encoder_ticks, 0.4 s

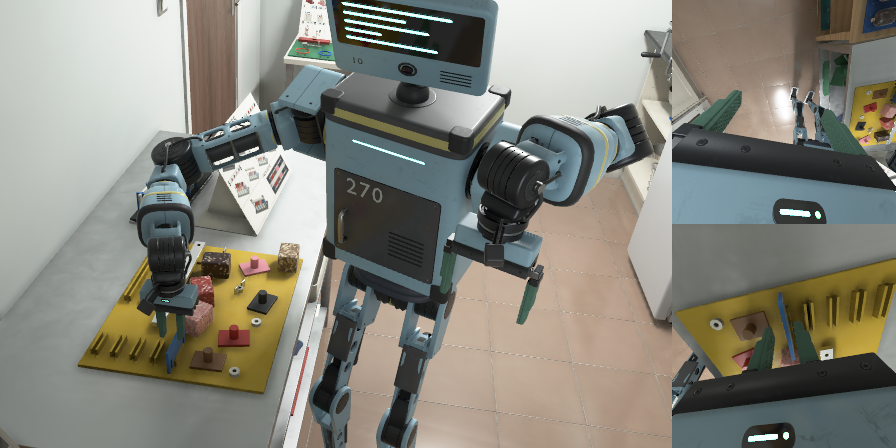R joints 73 46 -78 91 -108 84 19, 475 -286 106, 0 -1 -100, 41 -91 1, 28. L joints -26 144 38 74 133 -93 19, 479 354 506, 0 0 -100, 0 -100 0, 110. Torso joints 516. Base. Camera 1300 545 1130, -74 -40 -54, -52 85 7
2873,2575,1160,3079,823,3007,2265,28,1750,3690,2480,2889,3566,992,2260,110,516,0,0,2048

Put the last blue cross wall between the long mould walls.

2841,2562,1152,3042,808,2963,2246,28,1750,3690,2480,2889,3566,992,2260,110,516,0,0,2048
